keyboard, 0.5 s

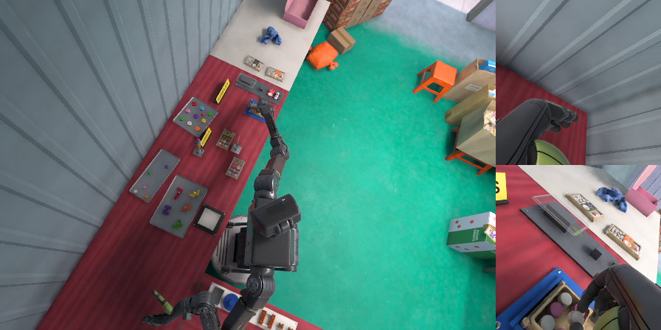R 310 1733 1018, -10 99 7, 16 -5 99, 4, tips 18 32 106, 18 60 107, 6 43 69, -10 41 61, -22 40 55. L -198 1336 -131, -90 17 39, 29 -42 86, 96, tips 15 12 123, 21 -106 124, 4 -106 125, -13 -107 122, -28 -104 102. Base. Camera 1761, 13 93 33, 99 -14 0

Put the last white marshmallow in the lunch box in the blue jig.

R> d1 f10 w1 x2
